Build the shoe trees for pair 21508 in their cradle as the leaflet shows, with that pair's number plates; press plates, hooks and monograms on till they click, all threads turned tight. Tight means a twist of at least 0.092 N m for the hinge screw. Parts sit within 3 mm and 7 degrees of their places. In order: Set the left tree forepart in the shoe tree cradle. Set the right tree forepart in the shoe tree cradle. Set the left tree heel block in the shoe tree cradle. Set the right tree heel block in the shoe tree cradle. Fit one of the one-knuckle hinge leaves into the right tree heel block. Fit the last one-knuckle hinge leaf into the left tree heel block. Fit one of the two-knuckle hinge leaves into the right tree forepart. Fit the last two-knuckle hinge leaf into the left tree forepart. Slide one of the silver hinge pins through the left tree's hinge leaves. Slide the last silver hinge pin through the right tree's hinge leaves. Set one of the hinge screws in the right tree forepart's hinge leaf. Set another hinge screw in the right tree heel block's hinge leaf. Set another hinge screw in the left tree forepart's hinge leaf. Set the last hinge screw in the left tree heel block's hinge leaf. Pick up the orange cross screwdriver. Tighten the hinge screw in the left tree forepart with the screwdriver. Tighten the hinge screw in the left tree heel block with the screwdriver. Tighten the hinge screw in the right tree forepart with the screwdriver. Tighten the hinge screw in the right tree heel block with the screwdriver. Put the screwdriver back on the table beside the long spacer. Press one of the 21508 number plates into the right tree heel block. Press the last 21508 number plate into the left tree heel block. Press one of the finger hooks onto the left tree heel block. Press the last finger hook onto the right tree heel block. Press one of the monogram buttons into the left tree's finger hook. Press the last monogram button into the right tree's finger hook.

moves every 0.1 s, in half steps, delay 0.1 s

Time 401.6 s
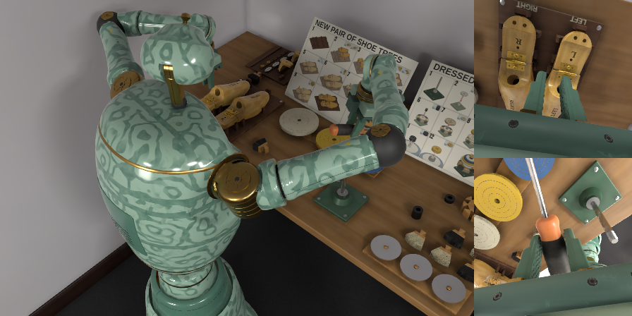C545 R570735505479598500523505403031e568681435 L459744580500600499428500569020e388689590

R581502434496466487500
R578512437498466489500
R572532443501468489500
R562554449502472490500
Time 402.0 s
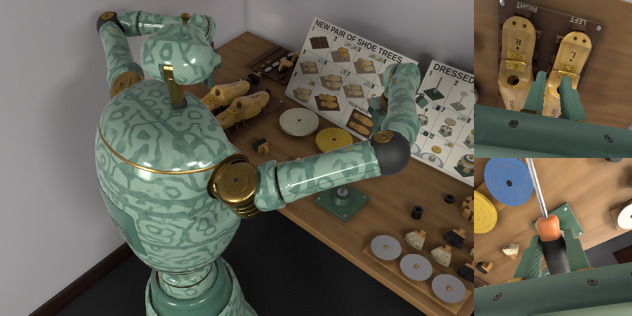C545 R586737492488599495547501412031e568679428 L459744580500600499428500569020e388689590

R552574456500476492500
R546588464502480493500
R541592468503482494500
R537590472504484496500
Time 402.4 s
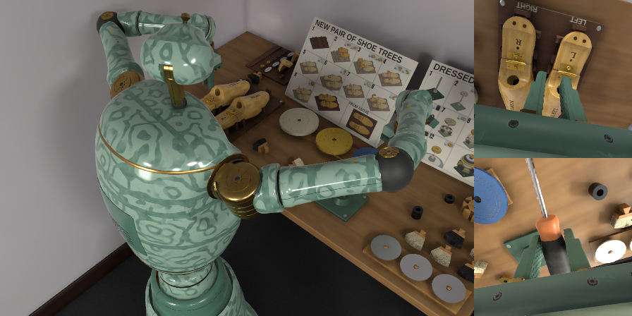C545 R597754484494600495561500421031e570686422 L459744580500600499428500569020e388689590

R528580477504488496500
R515566487
R506552495500498497500
R501544499
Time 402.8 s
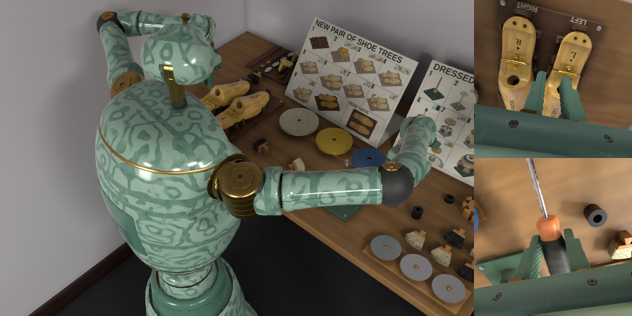C545 R602770480496600496567500426031e571695420 L459744580500600500428500569020e388689590

R499540499
R499538499
R499528499
R499512501
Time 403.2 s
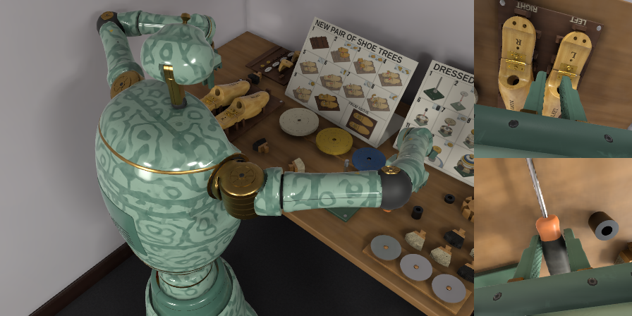C545 R602778480497600496567499426031e571699422 L459744580500600500428500569020e388689590

hold
hold
hold
R499502499
R499506499
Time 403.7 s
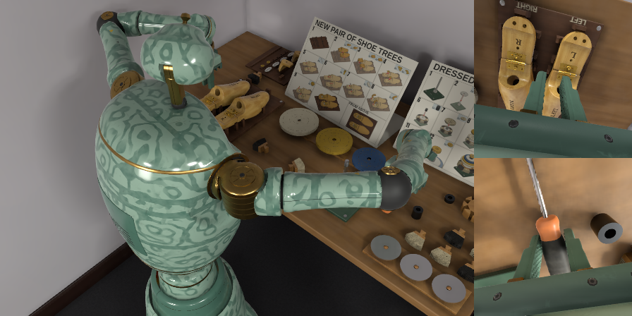C545 R602779480497600496567499426031e571700422 L459744580500600500428500569020e388689590

R500510500
R500510500
R500510500501500499500
R500508500
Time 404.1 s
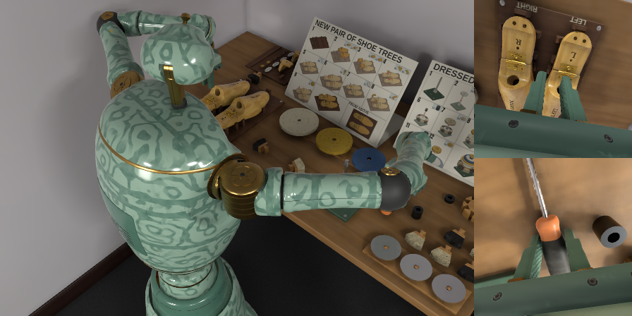C545 R602782480497600496567499426031e571701422 L459744580500600499428500569020e388689590

R499498499
hold
hold
hold
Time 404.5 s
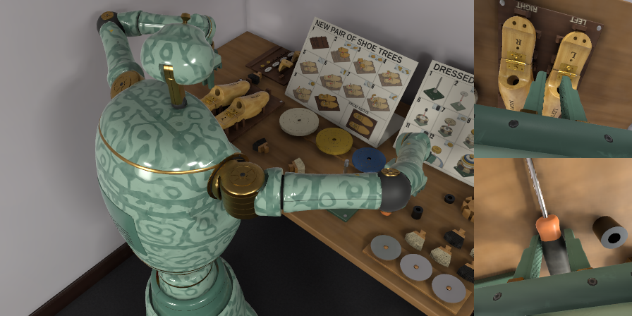C545 R602782480497600497567499426031e571702422 L459744580500600499428500569020e388689590

hold
hold
R500500500500500500522
hold
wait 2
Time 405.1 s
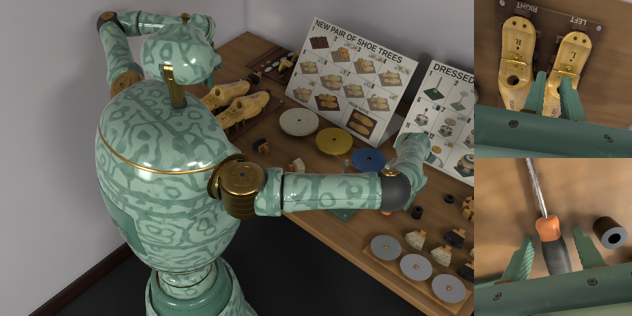C545 R602782480497600497567499426053e571702422 L459744580500600500428500569020e388689590

R499498499
R499474499
R500442500
R494420500500492500500
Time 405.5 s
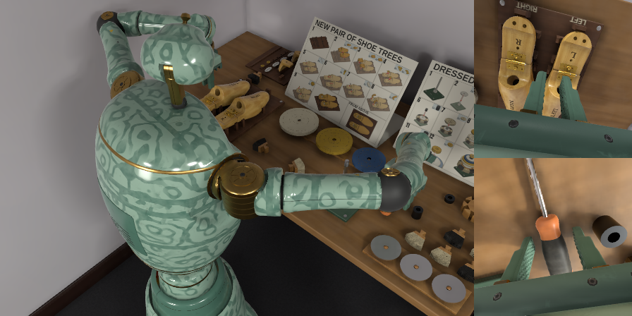C545 R602780480497600497567499426053e571701422 L459744580500600499428500569020e388689590

R483416499500480500500
R469418499501462501500
R458420498501446501500
R451420496500436500500
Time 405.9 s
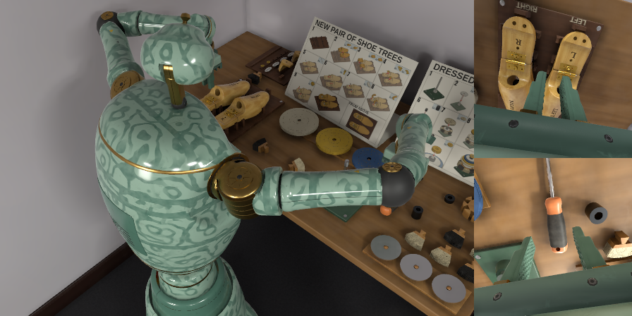C545 R599763480498600497577500436053e570692417 L459744580500600499428500569020e388689590

R446418497499430501500
R445418499499428501500
R445418499500428503500
R443428497501430501500
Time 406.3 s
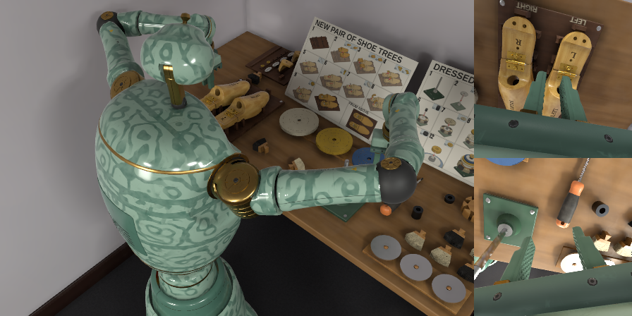C545 R588746479500600496598499480053e568683412 L459744580500600499428500569020e388689590

R443438497501430501500
R445454496500428503500
R445468499500428503500
R445478499500430503500
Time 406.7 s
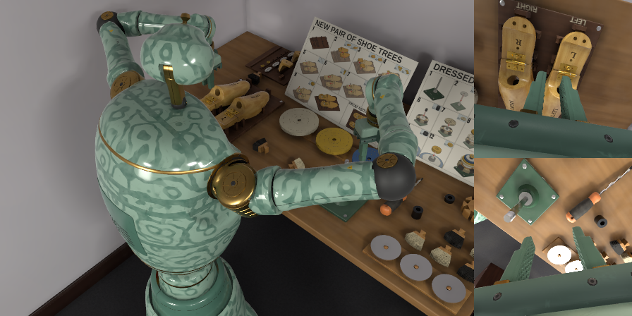C545 R576733479502600498595499531053e565676409 L459744580500600499428500569020e388689590

R445480499501430501500e490480492
R443480497500430503500
R443480497500430503500
R445480499500430503500
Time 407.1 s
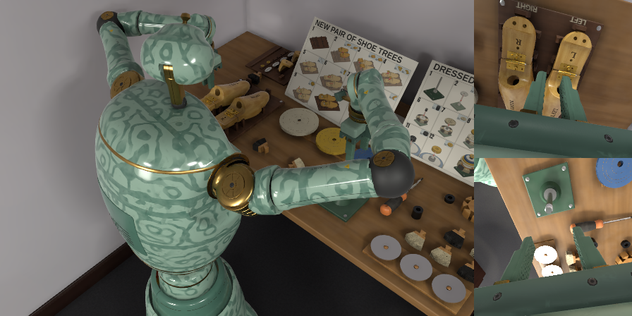C545 R565729479502600499567500575053e563672407 L459744580500600499428500569020e388689590

R446482497501430501500
R445482496501432501500
R445480496500432503500
R443480497500430503500
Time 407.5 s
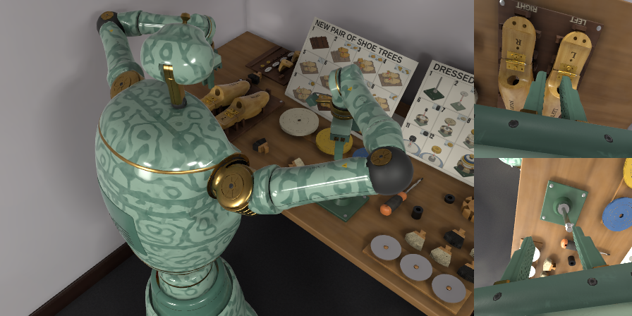C545 R553725478502600500521500598053e562669407 L459744580500600499428500569020e388689590

R443480497500430503500
R445482496499432501500
R448482496499434501500e491478511
R456484499500444503500
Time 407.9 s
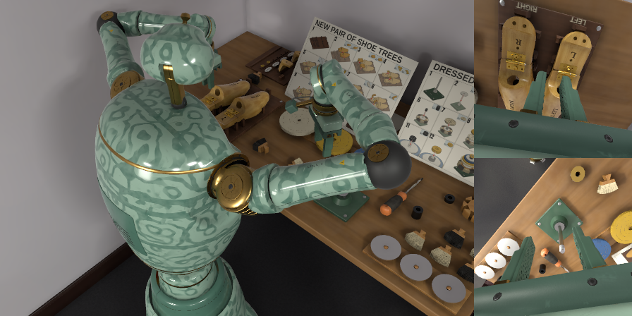C545 R542721478501600500471500596053e561666408 L459744580500600499428500569020e388689590

R466488498500458503500
R480494499500476503500
hold
hold
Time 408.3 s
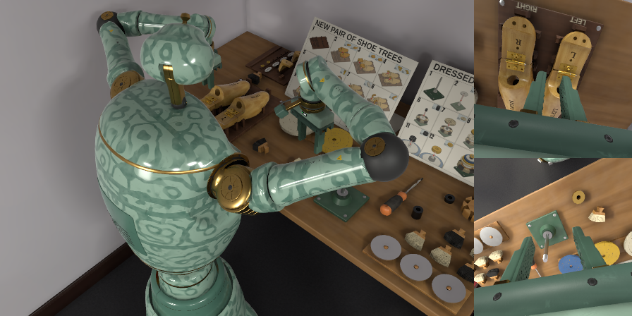C545 R534719477500600500442500581053e560663410 L459744580500600500428500569020e388689590

hold
B499501496
B498504488
R499498499 B496508477
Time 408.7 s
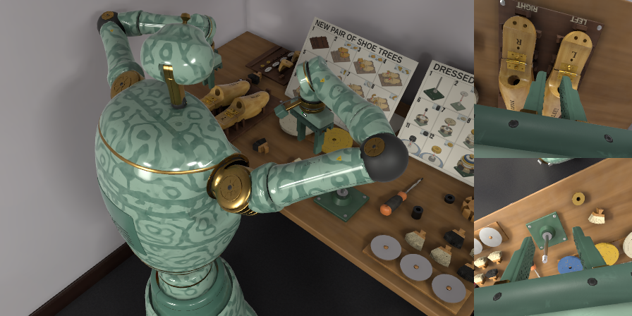C545 R534719477500600500442500582053e560664410 L460744580500600499429500570020e388689590

B495511465
B493514454
B491517445
B490520438
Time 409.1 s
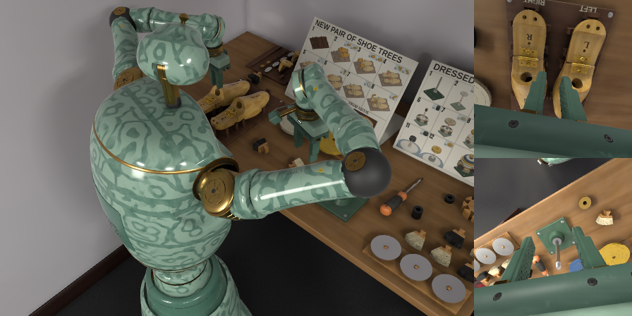C545 R530719469500600500452500588053e550664400 L468744580500600499437500577020e397689596

B490523430
B489525425
B488526422
B488526419
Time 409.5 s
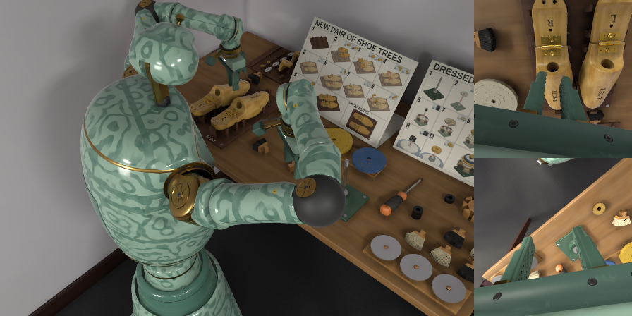C545 R521719455500600500471500596053e527664384 L483744576500600500454500589020e415689607

B488526419
B488526421
B489525424
B490523428
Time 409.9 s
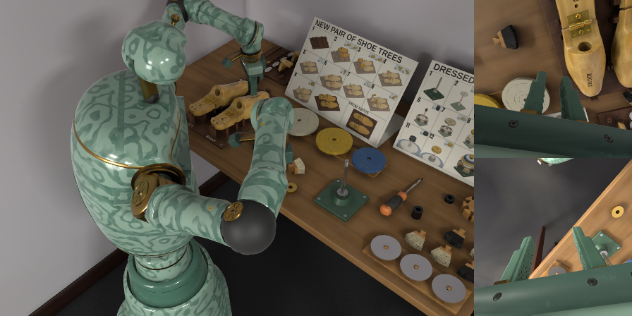C545 R507719441500600500494500600053e496664372 L498744568500600500476500597020e440689614

B490521435
B491518443
B493515453
B494512462
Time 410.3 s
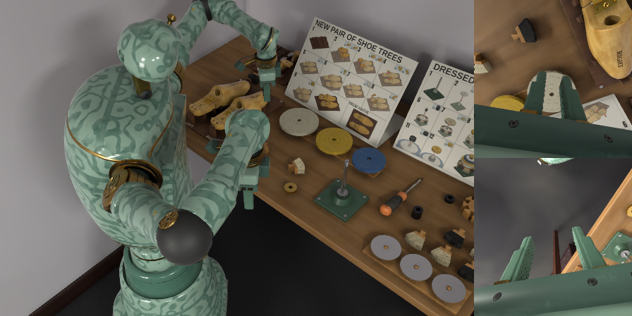C545 R494719434500600500512500599053e470664367 L509744560500600500494500600020e461689615

B495509473
B497505485
hold
hold
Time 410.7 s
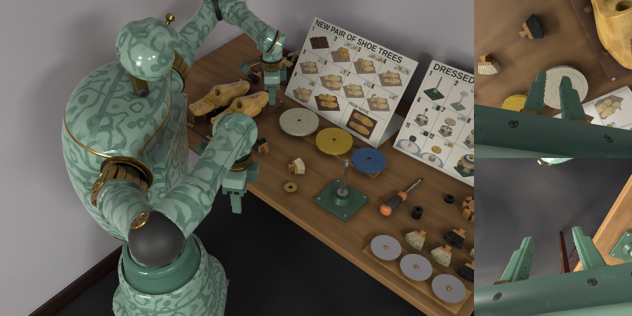C545 R489719432500600500519500598053e458664366 L512744557500600500501500600020e470689615

hold
hold
hold
hold
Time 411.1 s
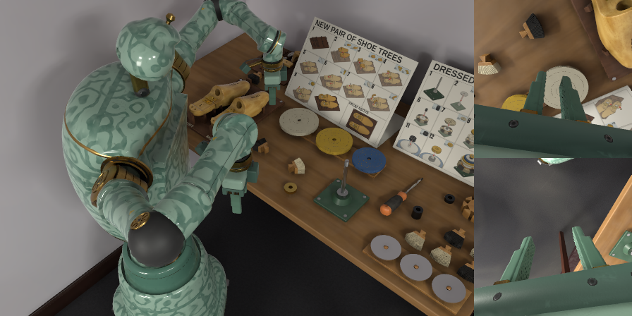C545 R489719432500600500519500598053e458664366 L513744557500600500501500600020e471689615

L501500501500502500500
L504500504500506500500
L507500507497512500500
L511500512497518500500
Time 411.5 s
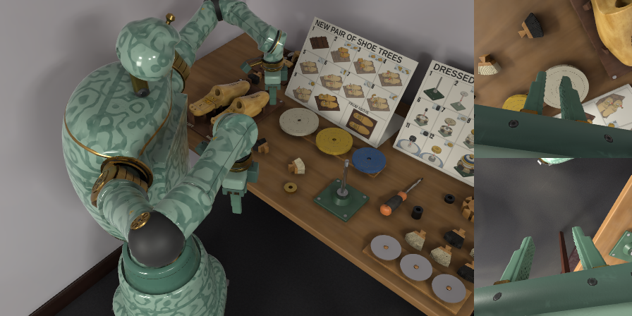C545 R489719431500600500519500598053e458664366 L513744557499600500504500600020e470690615

L515500516497522500500
L518502519496526498500
L519504524496532498500
L521504529497536497500
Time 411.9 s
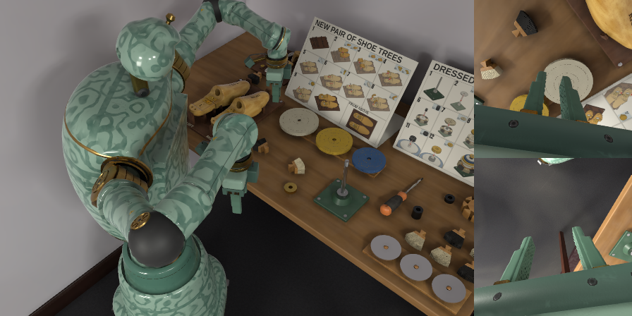C545 R489719431500600500519500598053e458664366 L517745561499600496521504598020e469691616

L524504535496540496500
L525504542496542496500
L522506548496546496500
L522508553496550496500
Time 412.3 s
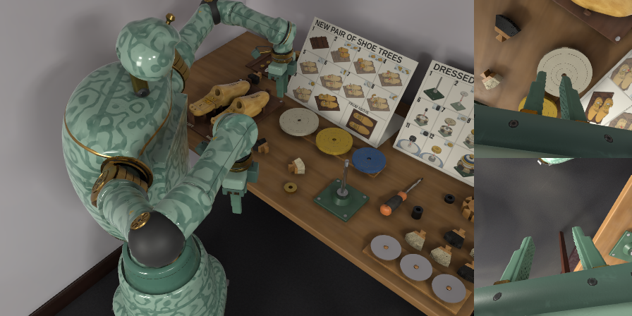C545 R489719431500600500519500598053e458664366 L522746569500600493549506587020e466694617

L520510560497550494500
L518510567499552493500
L512510573499554493500
L508510580502556493500
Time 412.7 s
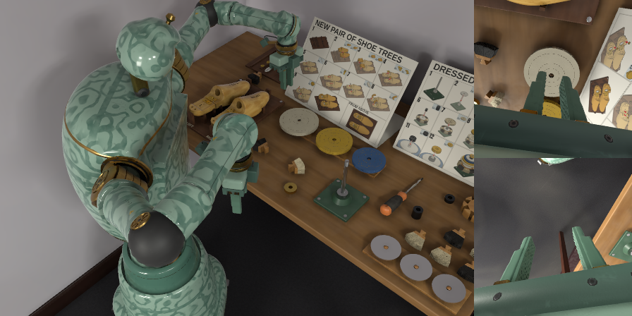C545 R489719431500600500519500598053e458664366 L526748582501600490578506562020e462697619

L503510584502556493500
L499510585502556493500
L493510587503556492500
L487508590505556493500
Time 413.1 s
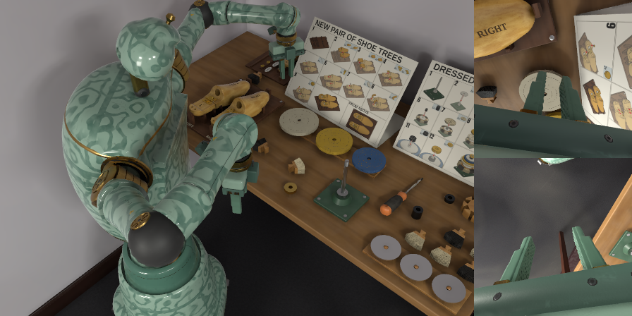C545 R489719432500600500519500598053e458664366 L526750599501599490597501526020e456700621

L482506590506554495500
L477504588506554495500
L475502585507552496500e473502506
Re499498501 L471500581506548497500e476492503
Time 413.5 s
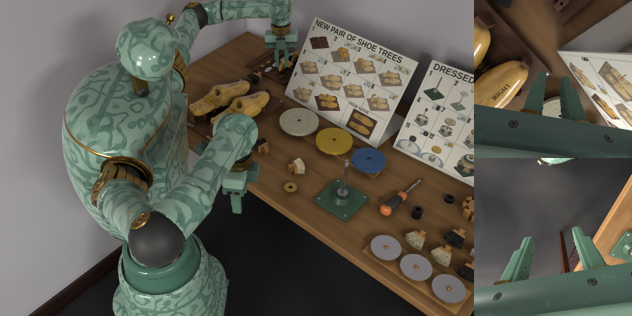C545 R489719432500600500519500598053e458664366 L522752618502600492599497486020e450701622

L470498576506546497500e476490503
L465498575507546499500e479492500
Re499498501 L467494568507540499500e479492503
L469494558506534500500e483492499
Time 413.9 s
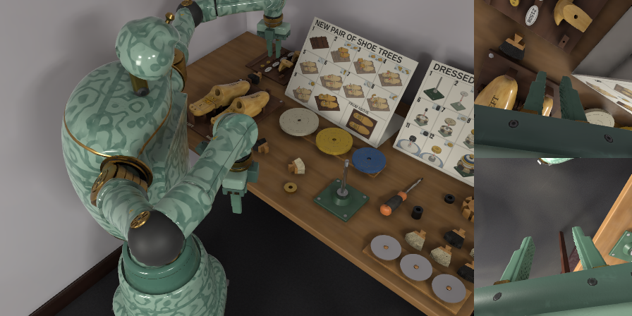C545 R489719432500600500519500598053e458663366 L516751634501600495589497455020e446700623

L472494550506532500500
L475492544504528499500
L478494536504522499500
L482496527503516500500
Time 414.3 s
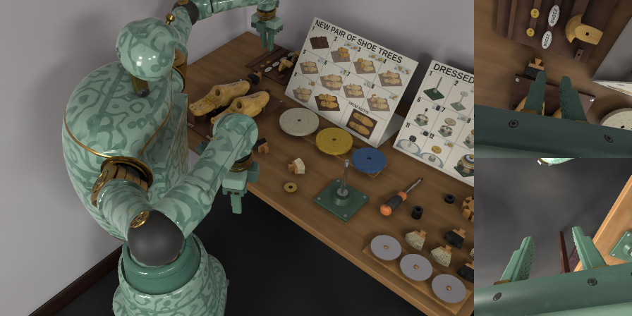C545 R489719432500600500519500598053e458663367 L510750645500600498577499436020e442699623

L486496518503512500500
L491496511501508501500
hold
hold
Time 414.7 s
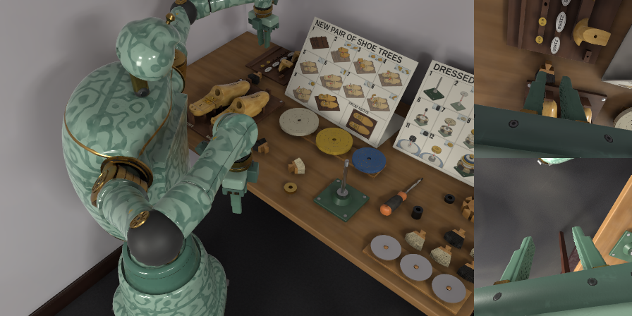C545 R489719432500600500519500598053e458663367 L508750648499600499572500430020e441699623

L500500500
hold
L501510501500500500503
L507534507
L512560513501498499500
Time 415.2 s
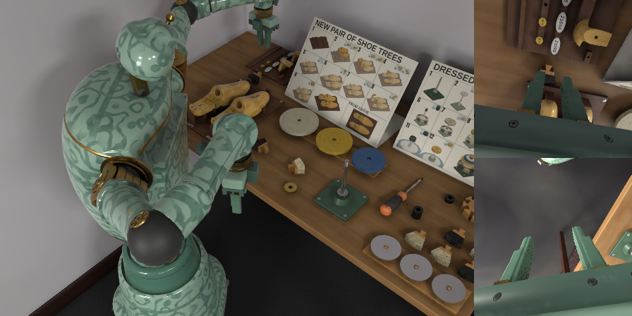C545 R489719431500600500519500598053e458663367 L508751649499600499572500430023e441699623

L515578516
L515582516501498499504
L513572515
L509552510
